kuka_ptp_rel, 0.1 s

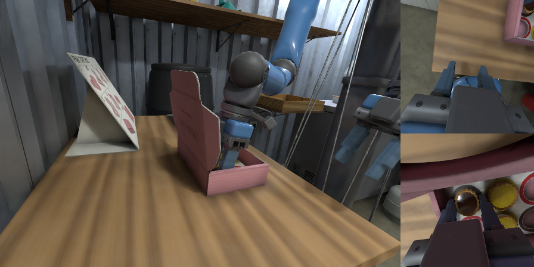R joints -25 26 70 -7 -87 35, 590 -3 854, 20 -4 -98, -17 -99 0, 46. L joints 2 -14 130 10 -92 -11, 422 190 925, 40 -16 -90, -21 -98 8, 45. Torso joints 718. Base. Camera 834 295 1068, -51 -80 -32, -85 52 7

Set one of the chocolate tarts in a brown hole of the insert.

R: PTP_REL {A1 0.03, A2 0.03, A3 -0.20, A4 0.02, A5 0.16, A6 -0.01}
R: GRIP(44.8)
